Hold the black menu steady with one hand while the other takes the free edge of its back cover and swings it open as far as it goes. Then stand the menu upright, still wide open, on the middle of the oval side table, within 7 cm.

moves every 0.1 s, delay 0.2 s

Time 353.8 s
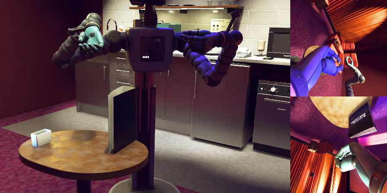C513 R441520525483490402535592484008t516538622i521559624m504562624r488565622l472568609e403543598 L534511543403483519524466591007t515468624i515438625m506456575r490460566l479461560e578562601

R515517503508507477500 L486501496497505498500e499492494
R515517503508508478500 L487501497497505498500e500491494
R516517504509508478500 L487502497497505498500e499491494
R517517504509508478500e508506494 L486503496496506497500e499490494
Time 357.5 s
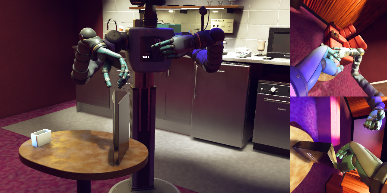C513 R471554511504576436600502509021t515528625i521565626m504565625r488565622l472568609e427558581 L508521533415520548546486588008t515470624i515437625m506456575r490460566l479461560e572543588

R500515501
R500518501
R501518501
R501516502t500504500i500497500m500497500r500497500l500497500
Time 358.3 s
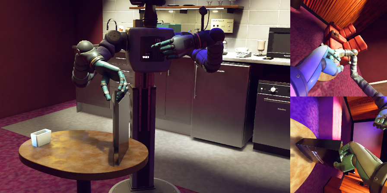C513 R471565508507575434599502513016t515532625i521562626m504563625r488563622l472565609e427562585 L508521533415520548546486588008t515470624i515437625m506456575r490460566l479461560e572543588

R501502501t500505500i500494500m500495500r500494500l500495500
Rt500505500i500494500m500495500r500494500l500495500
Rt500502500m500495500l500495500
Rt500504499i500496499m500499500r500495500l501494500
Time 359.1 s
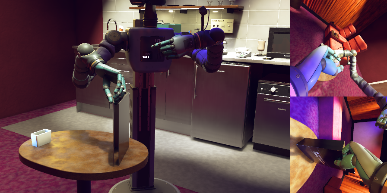C513 R471567508507575434599502513000t515538625i521553626m504553625r487550623l472552609e427563586 L508521533415520548546486588008t515470624i515437625m506456575r490460566l479461560e572543588

R501492503500497500500t501514495i499489496 L493499495498498494500
R501486506500492499500r500498499 L489500492496497491500
R502483509500487499500r500498499 L487502490494497487500
R503487512500484499500 L488504491492499486500
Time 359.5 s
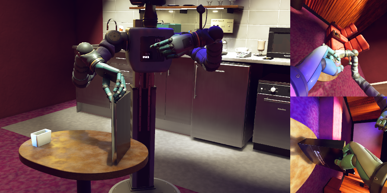C513 R471566508508575435599502515000t515540624i521554626m504553624r488549622l473549609e427562585 L507521532415524547544485588008t515470624i515437625m506456575r490460566l479461560e571541587

R504495513501482499500 L491506492490500486500
R504498513500483499500 L493508493489501486500
R505499513500484499500e506497494 L493509494489501486500
R505499513500485500500 L494509496488502486500
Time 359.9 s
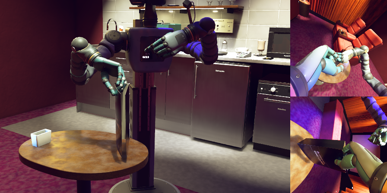C513 R472561513524575439593500537000t515540624i521554626m504553624r487549622l473549609e427559582 L501524527421546541540487591008t515470624i515437625m506456575r490460566l479461560e567533584

R505499512500486500500e501493494 L495509496488502486500
R505499511501487500500e497490495 L495511497488502487500
R504500511501488500500e496490496 L495511498488503487500
R505499509500490500500e498491496 L496511498488504487500
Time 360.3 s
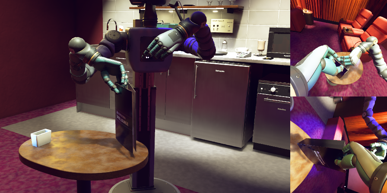C513 R475561518538575446582500558000t515540624i521554626m504553624r487549622l473549609e427557581 L499529523435568533540494591008t515470624i515437625m506456575r490460566l479461560e564528583

R505499508500491500500e500493496 L497511498487503487500
R504499507500492500500e500494497 L497511498487503487500
R503500507500493500500e500494496 L497512499488504487500
R503499506500494500500e501495497 L497512500488504488500
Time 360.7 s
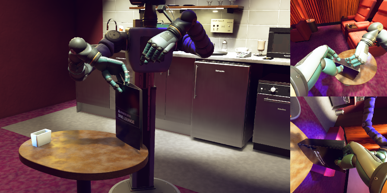C513 R477561522547575454571499571000t515540624i521554626m504553624r487549622l473549609e426553579 L497535521452585522544502590008t515470624i515437625m506456575r490460566l479461560e563526583

R503499505500496500500t500514495m500499500r501497498e501495497 L497512500487504488500
R503499504500497500500e500495497 L498512499487504488500
R502500503500498500500e499495497 L498512500489503489500e501496500
R501500502500499500500e498495498 L499510501491502491500
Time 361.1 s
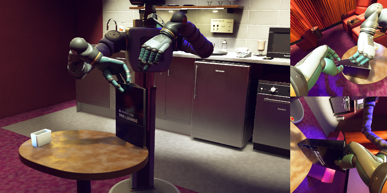C513 R478561524551575458564499577000t515540624i521554626m504553624r487549622l473549609e425551579 L496541519471596506551510586008t515470624i515437625m506456575r490460566l479461560e562527583

Re499496499 L500507501493502493500
R501499502
L500500501499501499500
hold
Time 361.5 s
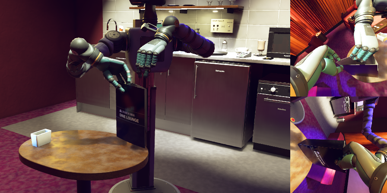C513 R478561525552576460563499578000t515540624i521554626m504553625r488549621l473549609e424550579 L496546518486599494556513582008t515470624i515437625m506456575r490460566l479461560e563526583

L501499502
L501500502
Rt500514495i499488496r500498499 L500504502500499499500
L499508503501498497500
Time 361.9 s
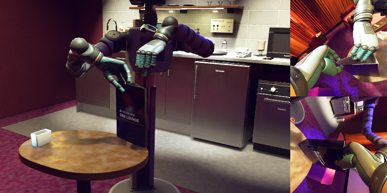C513 R478561525552576460563499578000t515540624i521554626m504553625r488549621l473549609e423550579 L496546518487599493557513581008t515470624i515437625m506456575r490460566l479461560e563526583

L499512503
L500514502
L501513502
L502511502
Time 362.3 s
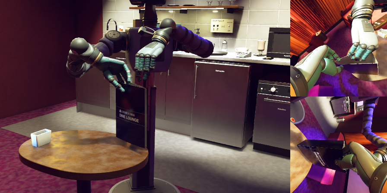C513 R478561525552576460563499578000t515540624i520553626m504553625r487550622l473549609e423550579 L495549518489599494556511582008t515470624i515437625m506456575r490460566l479461560e562526583

L501509502
L501507502
L502504502
L503503501
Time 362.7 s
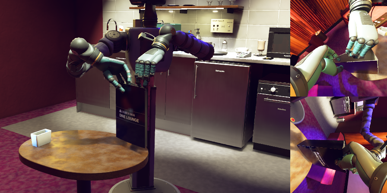C513 R478561525552576460563499578000t515540624i520553626m504553625r487550622l473549609e423550579 L496555518489599494556511582008t515470624i515437625m506456575r490460566l479461560e563529583

L503502501
L503502501
L505503499500498500500
L508504498500496500500t500498500i500502500
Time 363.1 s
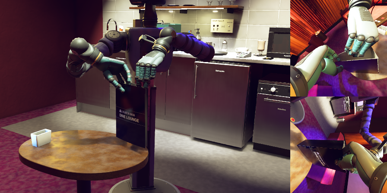C513 R478561525552576460563499578000t515540624i520553626m504553625r487550622l473549609e423550579 L496557518489599494556511582008t515470624i515437625m506456575r490460566l479461560e564531583

L509504497500495500500t500496500i500505500
L508504497499495500500
L507503498t500496500i500505500
L505502499500498500500t500497500i500505500
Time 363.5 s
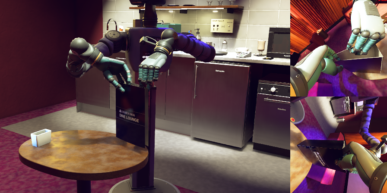C513 R478561525552576460563499578000t515540624i520553626m504553625r487550622l473549609e423550579 L499558517490599493552511585006t515468624i515439625m506456575r490460566l479461560e565531584

Lt500497500i501505500
Lt500496500i501506500
L501499502
Lt500496500
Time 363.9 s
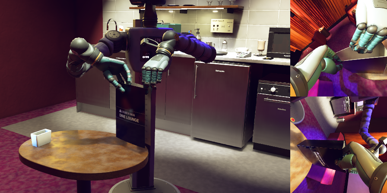C513 R478561525552576460563499578000t515540624i520553626m504553625r487550622l473549609e423550579 L501560515490599493548511587000t515464624i516445626m506456575r490460566l479461560e566532584

Lt501497499i501505498
Lt501492497i501510496m500500497r500500498l500500498
L501499502t501487495i502514494r500500497
L502499503t502486495m500500497l501500497
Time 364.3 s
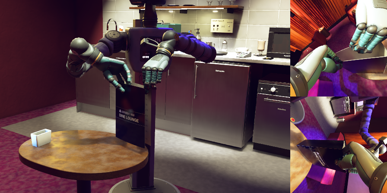C513 R478561525552576460563499578000t515540624i520553626m504553625r487550622l473549609e423550579 L501559515490599492549511587000t515462625i517448626m506456575r490460566l479461560e566532584

Li502513495m500500497r500500497
Lm500500497r500500497l501499497
Lm500500497r500500497
Lm500500497r500500497l500500498
